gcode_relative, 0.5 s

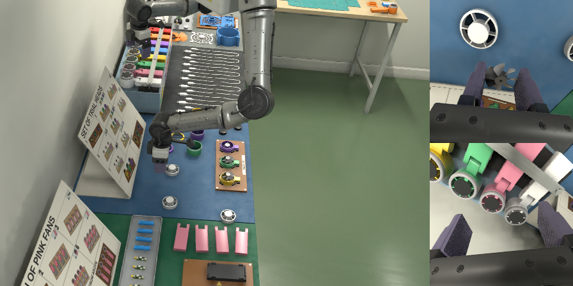R 150 -261 247, 0 -7 -100, -7 99 -7, 94. L 343 208 65, 0 0 -100, 63 78 0, 42. Base. Camera 1015 1209 1182, -52 -57 -64, -78 62 9

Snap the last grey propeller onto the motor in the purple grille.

T2 G91 G1 X-118.5 Y3.2 Z0.9 A0.1 B-0.3 C-3.3 S32.3
